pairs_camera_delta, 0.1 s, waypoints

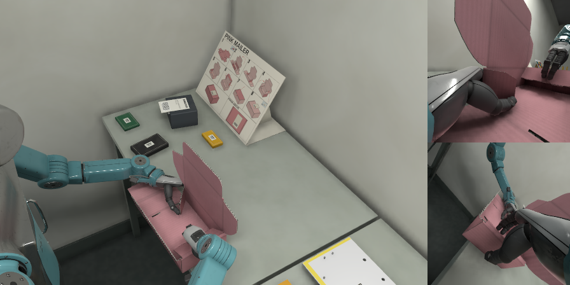R -46 306 1138, 6 58 81, -53 -67 52, 57, tips 15 12 124, 21 85 125, 4 84 125. L -92 216 1310, 38 90 -23, -89 42 17, 41, tips 35 -27 122, 21 -87 125, 4 -78 125. Base. Camera 1037, 0 -75 -66

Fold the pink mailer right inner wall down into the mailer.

R: position x=+2 y=+12 z=+8 rotation rx=-3.4 ry=+1.2 rz=-1.1 grip=-4 thumb thumb_x=+0 thumb_y=+5 thumb_z=-1 index index_x=+0 index_y=-2 index_z=+0 middle middle_x=+0 middle_y=-1 middle_z=+0 | L: position x=-5 y=+14 z=+10 rotation rx=+1.3 ry=+0.0 rz=-0.2 grip=+10 thumb thumb_x=-20 thumb_y=+14 thumb_z=+3 index index_x=+0 index_y=+7 index_z=+0 middle middle_x=+0 middle_y=+1 middle_z=+0 | base forward=+1 left=+0 turn_left=+0.0
